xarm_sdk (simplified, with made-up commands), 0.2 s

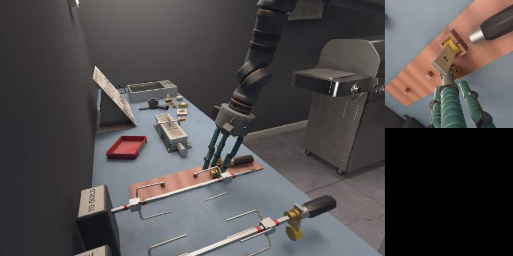R 523 -360 46, 37 -9 -93, -93 -1 -37, 40. Base. Camera 771 156 448, -31 -85 -42, -93 36 -5
arm.set_servo_cartesian([523.1, -360.2, 45.8, -158.3, -4.9, -91.0])
arm.set_gripper_position(269)
base.move(0.0, 0.0, 0.0)

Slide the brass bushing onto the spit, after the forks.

arm.set_servo_cartesian([526.5, -361.5, 34.8, -158.3, -4.9, -91.0])
arm.set_gripper_position(3)
